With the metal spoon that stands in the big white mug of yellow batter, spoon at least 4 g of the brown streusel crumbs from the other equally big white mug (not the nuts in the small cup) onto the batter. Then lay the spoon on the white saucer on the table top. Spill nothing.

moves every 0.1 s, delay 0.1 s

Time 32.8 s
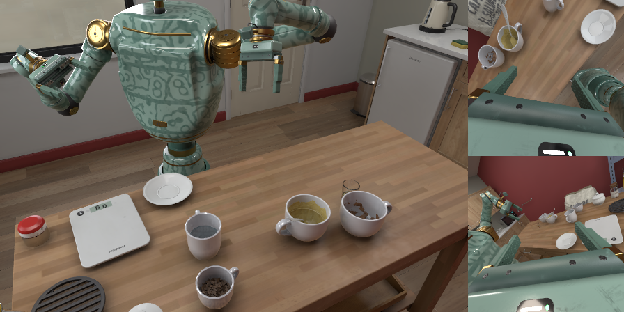C535 R388599485586507450451534420110e336651557 L518601474497592460427525564110e572574540

hold
R500497500e496496503 L500498501e500496502
R500492501e490486507 L500492501e499486506
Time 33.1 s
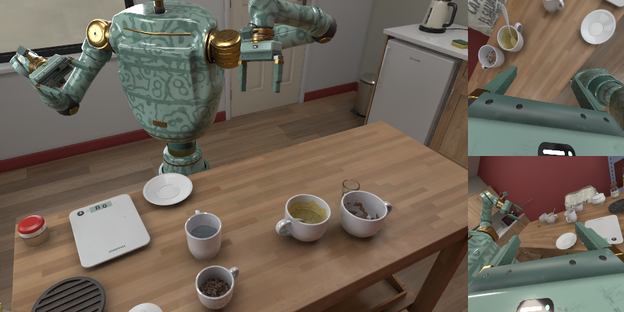C535 R388599485586507450451534420110e336651557 L518601474497592460427525564110e572574540

R500485502e486476511 L500485501e499476508
R500479502e486469511 L500479501e499471508
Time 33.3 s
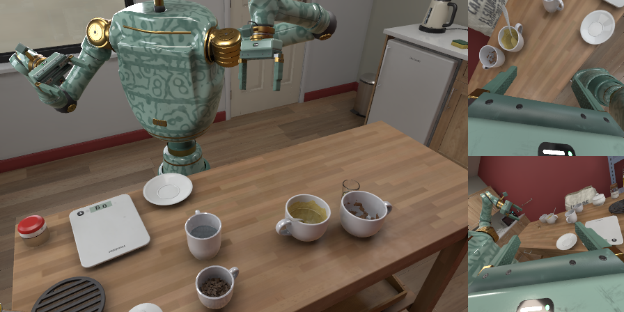C535 R388597485586507450451534420110e334649558 L518599474496592460427525564110e572571541

R500474501e486466509 L500474501499500500500e499468506
R500473500e488466507 L500473500e499469505
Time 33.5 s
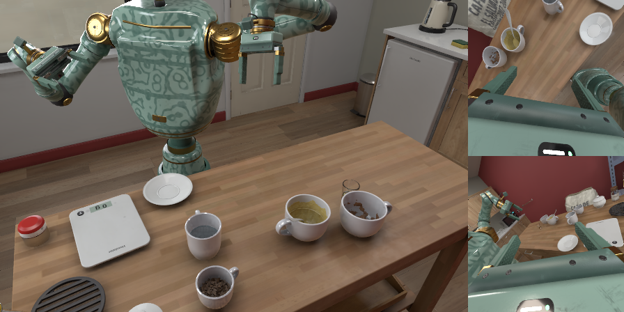C535 R388592485586507450451534420110e331643560 L518594474497592460427525564110e572565542

R500476500e492469507 L500476500e500472503
R500477500e494470506 L500477500e500473502
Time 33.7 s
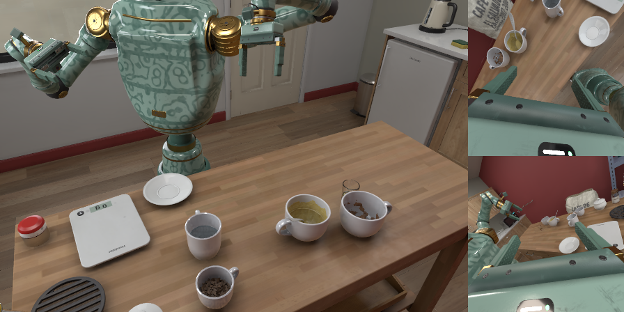C535 R388586485586507450451534420110e328635561 L518588474497591460427525563110e571558543

R500478500e494471506 L500477500e500474502
R499480500e496473506 L501479500e500476501
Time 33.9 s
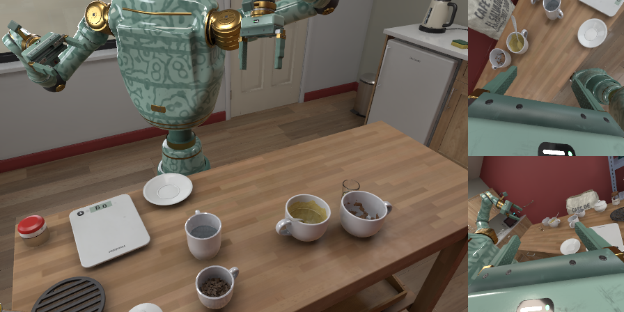C535 R388582485586507450451534420110e327629563 L518584474496591460427525563110e572553544

R499479500e496473506 L500479500e500475501
R500477500e495471505 L500478500e500474501
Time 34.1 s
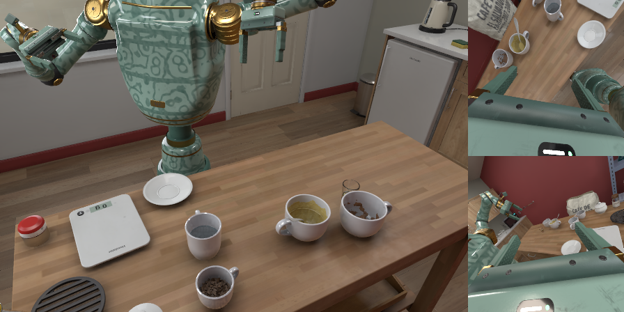C535 R387577485586507450451534420110e326623564 L518579474497591460427525563110e572547544

R500477500e495471505 L500478500e500474501
R499479500e495471506 L500478500e500474501
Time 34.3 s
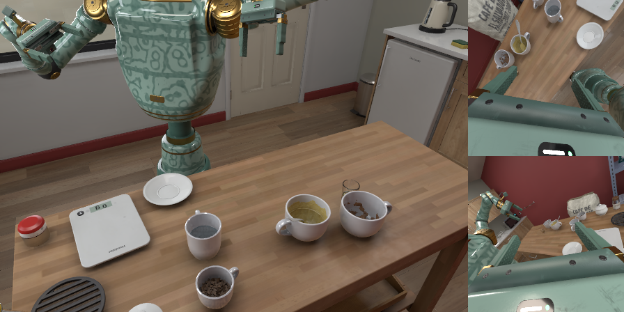C535 R388572485586507450451534420110e325617565 L518575474496592460427525563110e572542544

R500480500e495471507 L500479500e500474501
R500481500e495471508 L500481500e500474501
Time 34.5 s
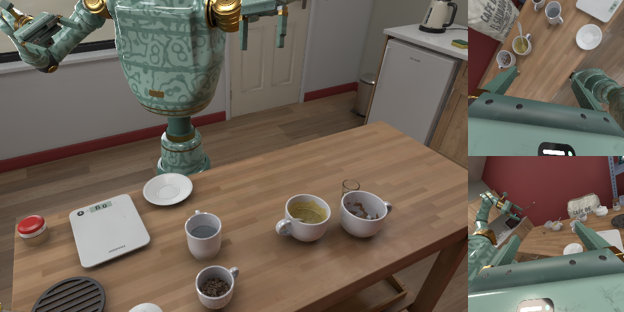C535 R388568485587507450451534420110e324611566 L518570474497592460427525563110e572536544

R500485500e496474508 L500486500e500477501
Re495482507 L500492500e499485501
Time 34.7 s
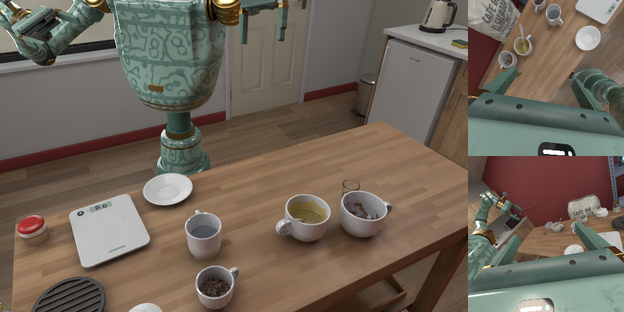C535 R388564485587507450451533419110e323604567 L518566474497592460427525563110e572531545

hold
hold
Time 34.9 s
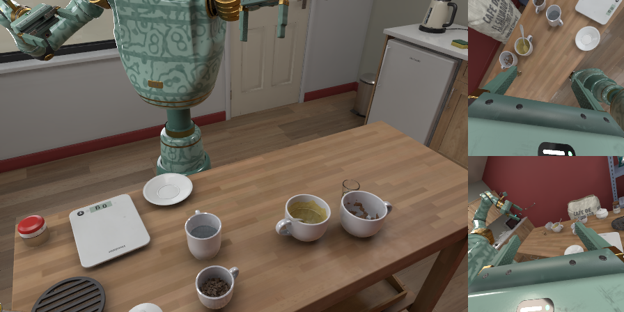C535 R388564485587507450451534419110e322600569 L518565474497592460427525563110e572527545

L500499500500500500500
R500498500 L500499500
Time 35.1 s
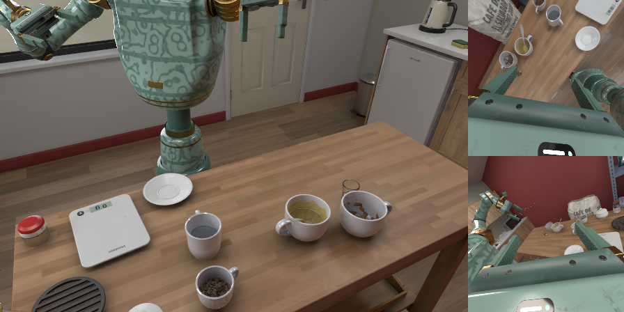C535 R388564485587507450451534419110e321600569 L518565474497592460427525563110e572527545

hold
L500498500
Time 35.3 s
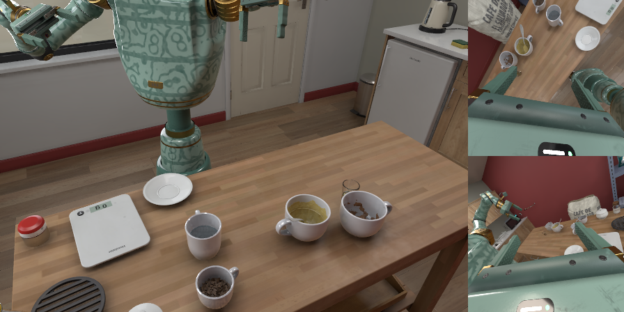C535 R388563485587507450451533419110e321600569 L518565474497592460427525563110e572527545

L499497497500499501500
L499493492499498503500
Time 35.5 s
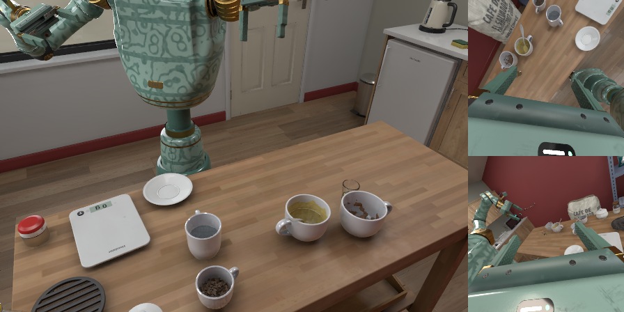C535 R388563485587507450451534419110e321600569 L518565474496592460427525563110e572527545

L498489487497496505500e502506490
L497485482496495506500e503509484
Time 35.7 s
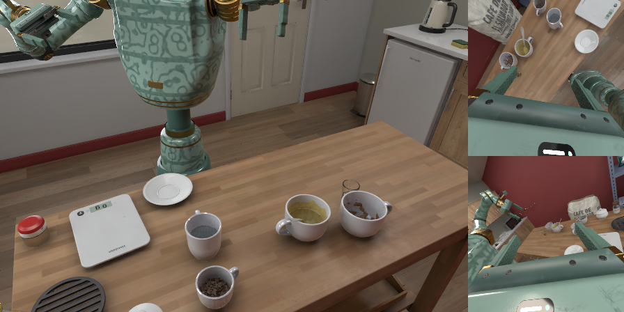C535 R387563485587507450451534419110e321600569 L517563471495591459425524562110e572527544

L496480477495493509500e502510479
L496476472495491512500e502512476
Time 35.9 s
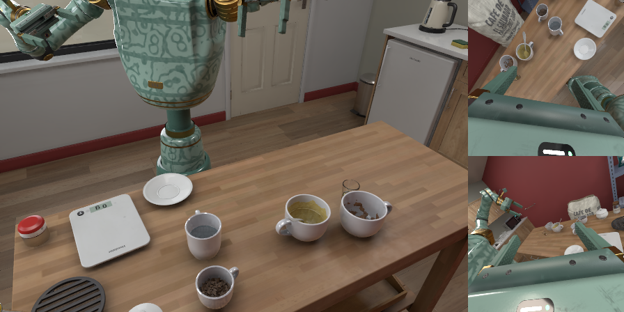C535 R388563485587507450451534419110e321600569 L517560467492589456421522558110e572529541

L497474469495490515500e501516472
L497472467495488518500e500519469
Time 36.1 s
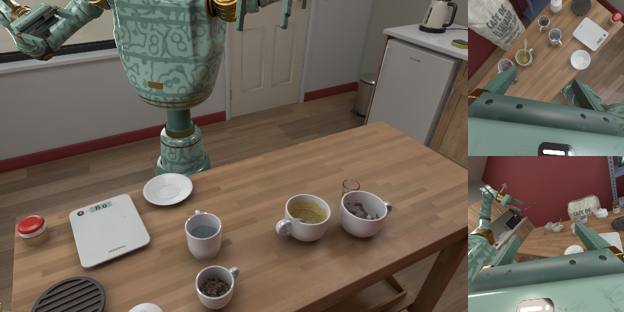C535 R388563485587507450451534419110e321600569 L516555461487587452416516551110e573531536

L499470465496486521500e499523466
L502470462498484525500e497526464
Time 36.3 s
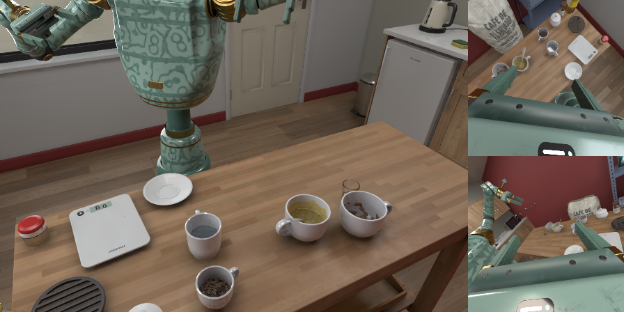C535 R388563485587507450451534419110e321600569 L515549454480583448410505543110e573535529

L506472460500482529500e494530463
L512477459503481532500e491535462
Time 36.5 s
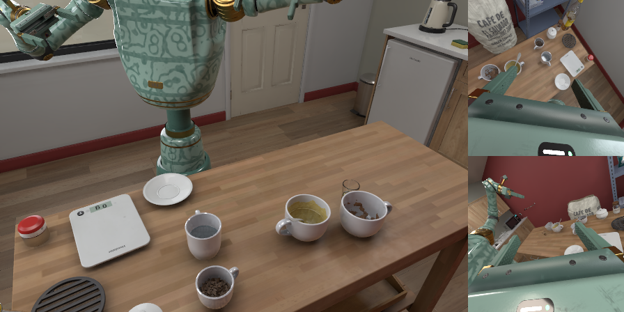C535 R388563485587507450451533419110e321600569 L516542446471578444406488532110e572540522

L517486459507480536500e487538461
Re499499501 L522496458512478539500e483542463
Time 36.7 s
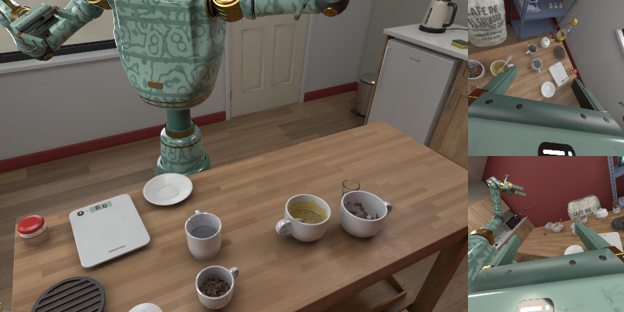C535 R387563485587507450451534420110e321600569 L519538437461572442408464518110e571547514

L527511457518478542500e478546464
L531528457522477544500e475549469
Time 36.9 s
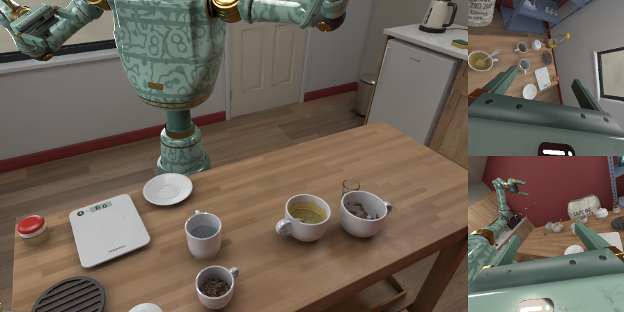C535 R387563485587507450451534420110e321600569 L524538429450564442421438499110e567556506

L535543456524475544500e470551472
L542550454524470541500e465548474
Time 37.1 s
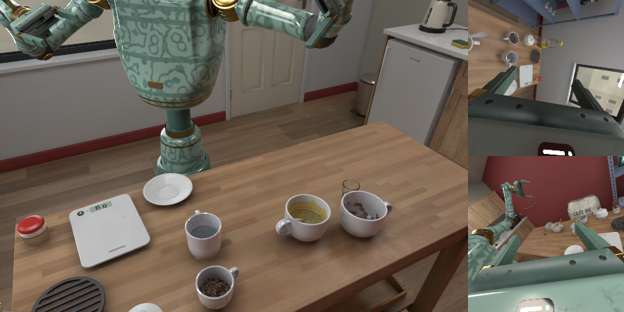C535 R388563485587507450451534419110e321600569 L531545420440556443447418476110e562566499

L547552456522465536500e462541475
L546554461520464530500e461533478
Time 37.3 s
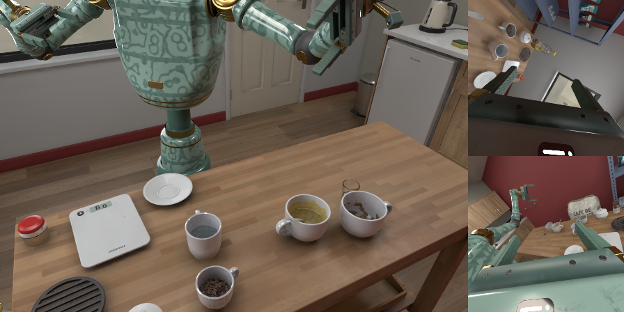C535 R388563485587507450451534420110e321600569 L540555410438548438481414453110e555576494

L539559468521466526500e461526480
L526569474524469525500e460521480
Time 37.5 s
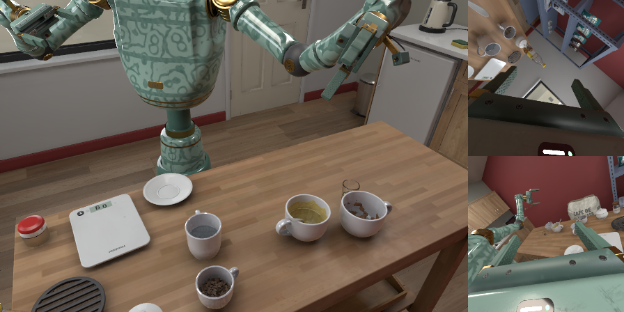C535 R388563485587507450451534419110e321600569 L550567402444544430512421440110e547583489

L512576480526473523500e458518482
L499576485526477519500e459512483
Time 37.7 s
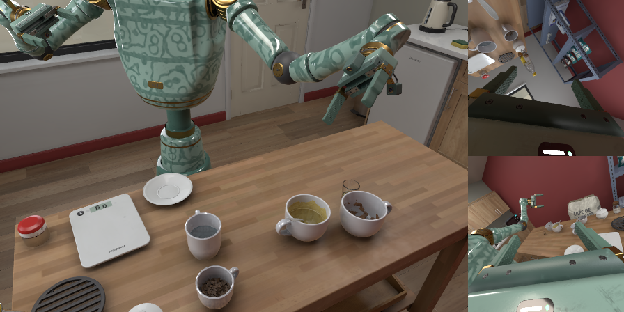C535 R388563485587507450451534420110e321600569 L555582397450547427539437433110e539587485

L491567490525480513500e463507484
L489554494523483507500e467501485
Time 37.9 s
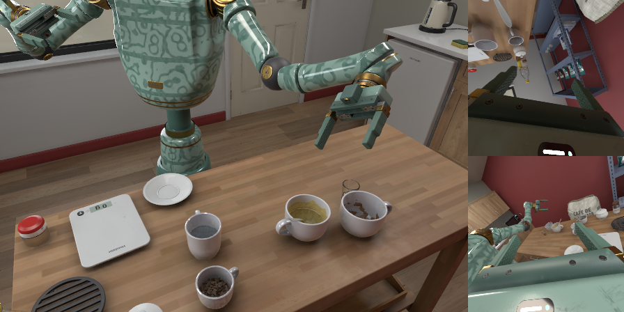C535 R388563485586507450451534420110e321599569 L554598394454554429557457430110e531590481

L490543496521486503500e471495486
L491534498519488500500e474492486
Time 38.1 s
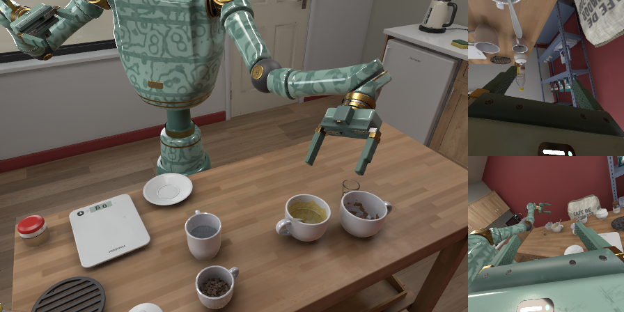C535 R388563485587507450451534420110e321600569 L551609393459563434567471431110e524591478

L490529501518490498500e475491488
L488525503517492497500e476490489
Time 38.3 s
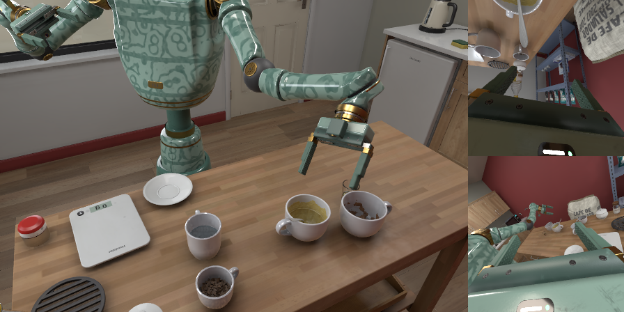C535 R388563485587507450451534419110e321600569 L549616393463571440572481434110e519589476

L486521504516493496500e477489491
L485519505515495496500e479490492
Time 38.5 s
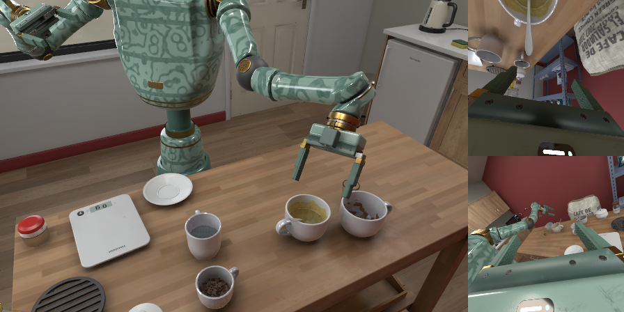C535 R388563485587507450451534419110e321600569 L546621394468578447576488436110e514587473

L485516506513496496500e480491493
L485513506512497496500e482491494
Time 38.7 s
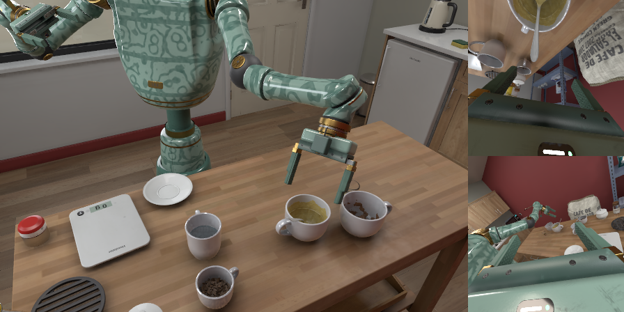C535 R387563485587507450451534419110e321599569 L543625395471584454578492437110e509585471

L486509506511498496500e485490494
L487508506510499496500e487491495
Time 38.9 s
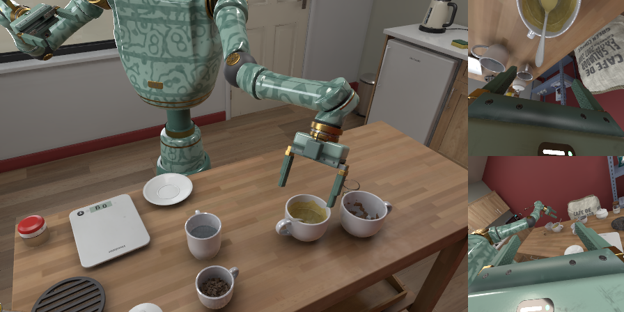C535 R388563485587507450451534419110e321599569 L540628396474588461579496438110e505583470

L489506506508499497500e489493496
L491504505506499497500e491495496
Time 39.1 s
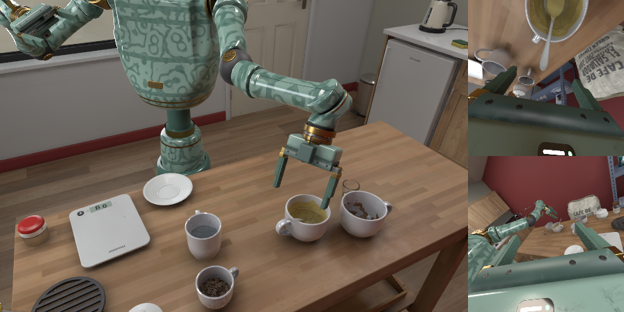C535 R388563485587507450451534419110e321600569 L537630397477592467579498439110e503581469

L494502504505500498500e493495498
L495502503504500498500e496496498
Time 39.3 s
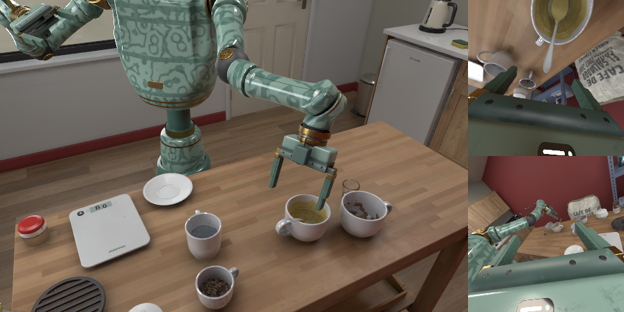C535 R388563485587507450451534419110e321600569 L535631398479593471579499439110e500580469

hold
L499500501
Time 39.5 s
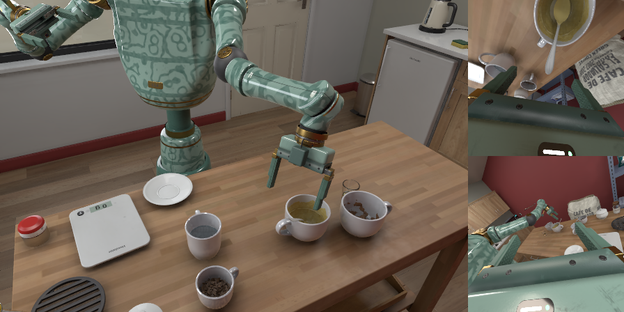C535 R388563485587507450451534419110e321600569 L534631398480594473579500439110e499579468

hold
hold
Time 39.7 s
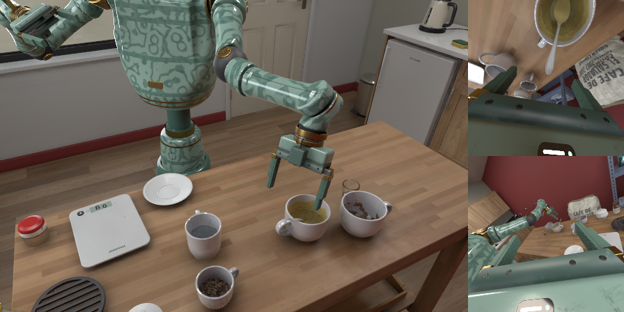C535 R388563485587507450451534419110e321599569 L534631398480594473579500439110e499579468

L499506498500500500489
L499514497500500500471
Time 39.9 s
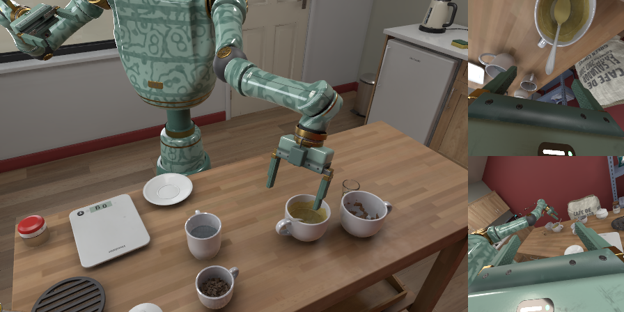C535 R388563485587507450451534419110e321600569 L534631398480594473579500439110e499579468

L499521496
L499524494500500499482
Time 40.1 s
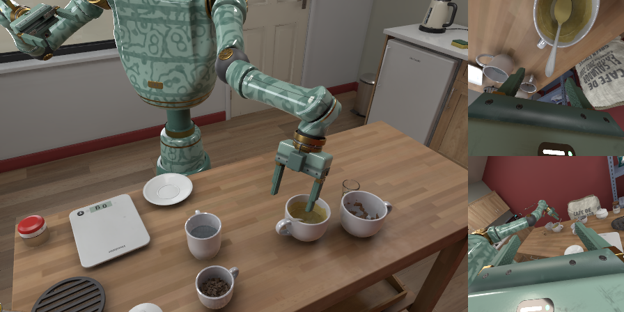C535 R387563485587507450451534419110e321600569 L534635397480594473579500439081e500580469

L498526493
L497526495499501499487
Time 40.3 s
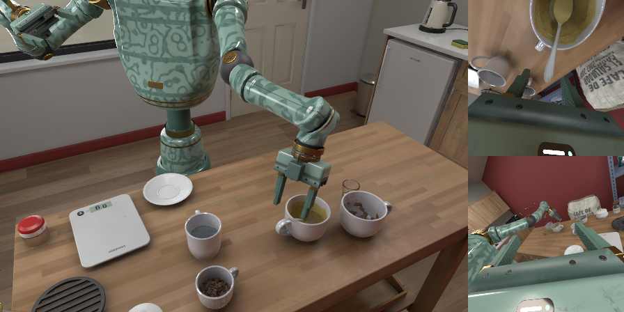C535 R388563485587507450451534419110e321600569 L534640396481594474579499439063e503582470

L495523499501503498500
L494518503504507497500
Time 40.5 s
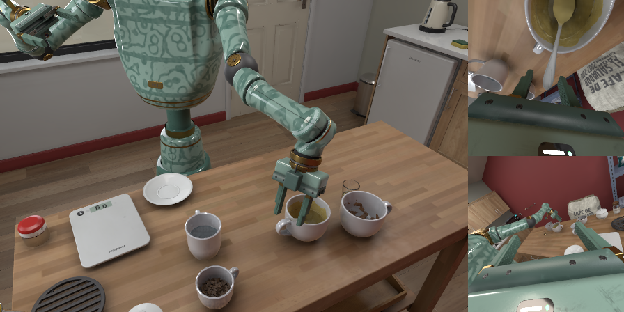C535 R388563485587507450451534419110e321600569 L533646395481595474579499438050e506584470

L491509510507513495500
L490501516510517493500
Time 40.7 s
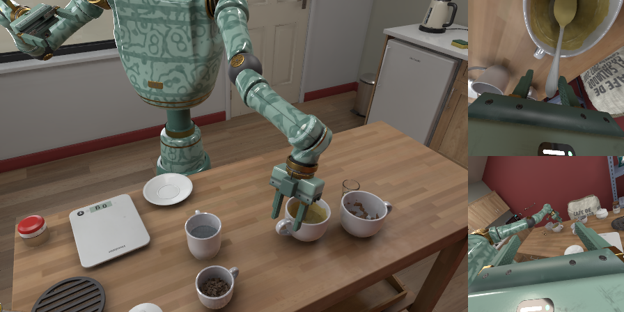C535 R388563485587507450451534419110e321600569 L532650396482596479575499434050e508584471

L489497519511519491500
L491496519510519490500
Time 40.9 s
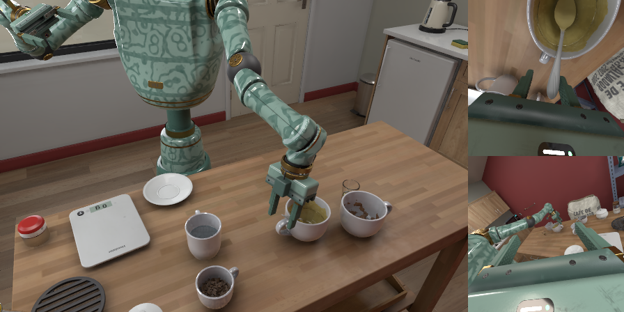C535 R388563485587507450451534419110e321600569 L529649399485598488565501424050e507584471

L493497519509519489500
L496497518508519488500
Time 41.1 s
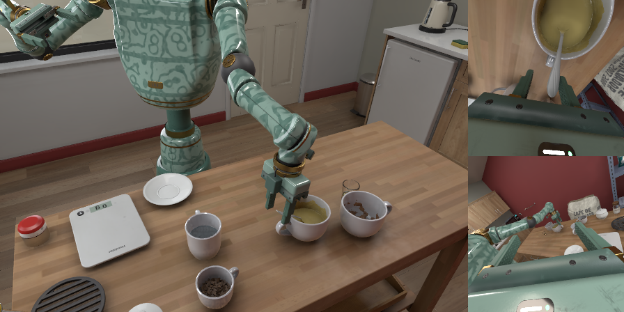C535 R387563485587507450451534419110e321600569 L527649403492600497554502416050e504584470

L498497517507519487500
L499497516506519486500
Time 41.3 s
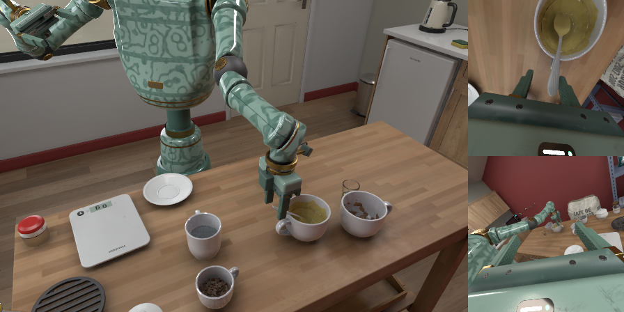C535 R388563485587507450451534419110e321600569 L527648407501600503542502409050e499586471

L499497515505519486500
L501497514504519485500
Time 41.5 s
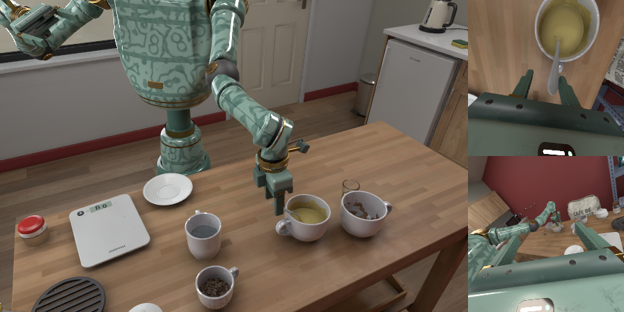C535 R388563485587507450451534419110e321600569 L526648410511599506529502404050e493589473

L502497515502519485500
L503497515500518484504
